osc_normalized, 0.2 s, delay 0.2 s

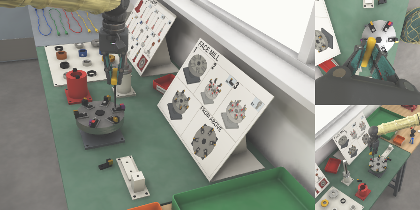R 828 -33 215, 0 0 -100, -94 35 0, 17. Camera 570 -916 700, 35 76 -54, 92 -39 5

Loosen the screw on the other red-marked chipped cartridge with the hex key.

[0.001, 0.005, -0.024, 0.000, 0.000, 0.000, 1.00]
